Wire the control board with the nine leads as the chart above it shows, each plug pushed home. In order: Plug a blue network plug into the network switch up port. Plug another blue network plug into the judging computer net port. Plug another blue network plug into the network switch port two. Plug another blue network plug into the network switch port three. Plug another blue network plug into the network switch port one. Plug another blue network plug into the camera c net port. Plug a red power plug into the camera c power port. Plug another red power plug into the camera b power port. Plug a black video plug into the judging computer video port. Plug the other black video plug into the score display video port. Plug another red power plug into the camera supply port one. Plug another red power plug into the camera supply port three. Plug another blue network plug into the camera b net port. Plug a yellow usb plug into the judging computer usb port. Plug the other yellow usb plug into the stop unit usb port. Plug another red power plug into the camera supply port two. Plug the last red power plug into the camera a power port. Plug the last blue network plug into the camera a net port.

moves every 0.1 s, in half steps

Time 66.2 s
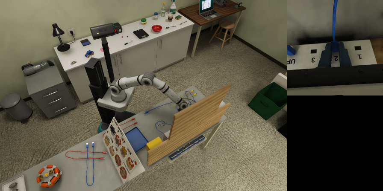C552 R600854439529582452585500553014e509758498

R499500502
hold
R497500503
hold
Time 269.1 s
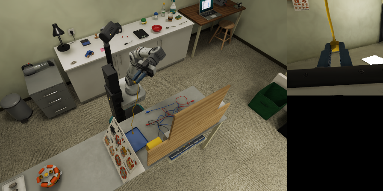C552 R486676414441519421580499440016e484722524

hold
hold
hold
hold
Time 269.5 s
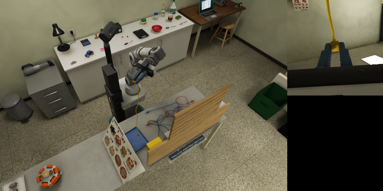C552 R486676414441519421580499440016e484722524

hold
hold
hold
hold
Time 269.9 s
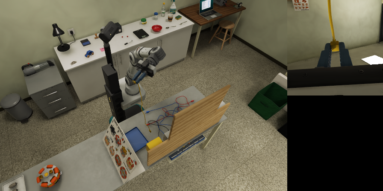C552 R486676414441519421580499440016e484722524

hold
hold
hold
hold
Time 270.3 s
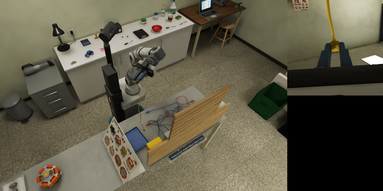C552 R486676414441519421580499440016e484722524

hold
hold
hold
hold
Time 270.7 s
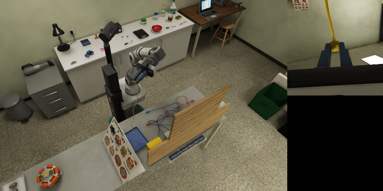C552 R486676414441519421580499440016e484722524

hold
hold
hold
hold
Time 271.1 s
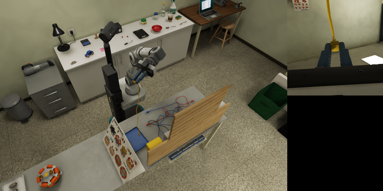C552 R486676414441519421580499440016e484722524

hold
R501530496504500499500
R502564493507500496500
R501602496510500493500
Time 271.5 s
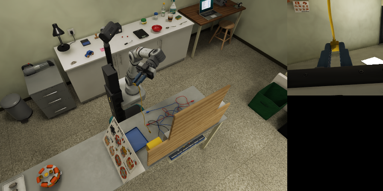C552 R487682413442521422580500440016e483721527

R503624503514498490500
R513636515519492488500
R528634525523484485500
R547628538525476484500
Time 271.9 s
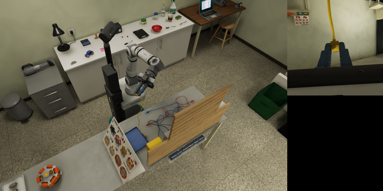C552 R489708415448534422583500445016e476718538

R560622547529470485500
R565622550532468488500
R559626543535466490500
R546632530536462494500
